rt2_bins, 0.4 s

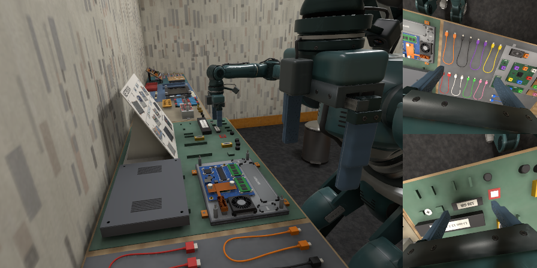R 360 -447 53, 1 1 -100, 0 100 1, 91. L 398 325 266, 0 0 -100, 0 100 0, 110. Base. Camera 570 576 407, -12 -92 -37, -99 15 -5

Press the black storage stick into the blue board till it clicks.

0 127 124 125 128 128 128 43 128 128 128 128 128 128 0 128 128 128
